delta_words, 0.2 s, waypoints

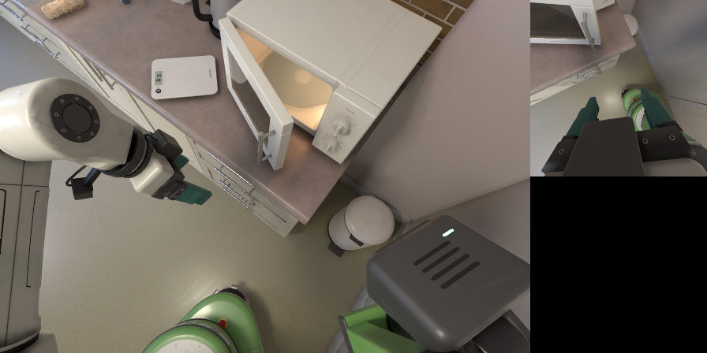R -116 438 162, 39 92 8, 58 -18 -80, 77. Camera 1659, 3 93 36, 100 -4 0

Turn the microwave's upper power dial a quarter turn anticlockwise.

R right 36 down 14 away 13 ccw 6 tipright 8 close 4
